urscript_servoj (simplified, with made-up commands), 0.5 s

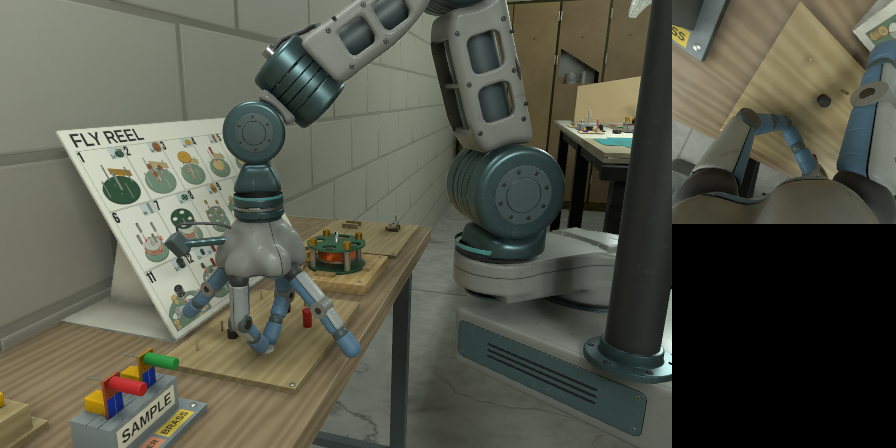R joints -71 14 9 126 0 45 124, 276 414 18, 0 0 -100, 40 -91 0, 2, tips 0 -10 156, 123 0 140, 0 11 156, -122 0 140. Torso joints 583. Base. Camera -233 713 317, 75 -62 -25, -64 -77 -1
servoj([-1.2473, 0.2413, 0.1636, 2.2022, 0.0038, 0.7781, 2.1587])
rq_move(252)
set_thumb([0.000, -0.010, 0.156])
set_index([0.123, 0.000, 0.140])
set_middle([0.000, 0.011, 0.156])
set_ring([-0.122, 0.000, 0.140])
set_torso([0.583])
set_base([0.000, 0.000, 0.0000])

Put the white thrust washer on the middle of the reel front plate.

servoj([-1.2306, 0.2447, 0.0738, 2.1774, 0.0038, 0.8926, 2.1383])
rq_move(255)
set_thumb([0.000, -0.004, 0.153])
set_index([0.110, 0.000, 0.150])
set_middle([0.000, 0.001, 0.151])
set_ring([-0.109, 0.000, 0.150])
set_base([0.000, 0.000, -0.0003])
